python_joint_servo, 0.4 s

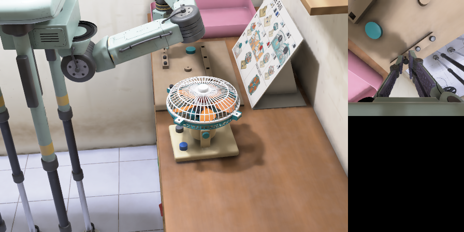R joints -1 106 -87 109 -74 87 143, 481 390 74, 0 0 -100, -54 -84 0, 12. Torso joints 610. Base. Camera 578 -1473 1084, -3 81 -59, 100 2 -3
arm.servo_j([-0.013, 1.845, -1.526, 1.904, -1.296, 1.522, 2.491])
arm.gripper.move(0.012)
torso.move(0.610)
base.move(0.000, 0.000, 0.000)

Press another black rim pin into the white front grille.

arm.servo_j([0.215, 1.896, -1.346, 1.978, -1.185, 1.637, 2.341])
arm.gripper.move(0.000)
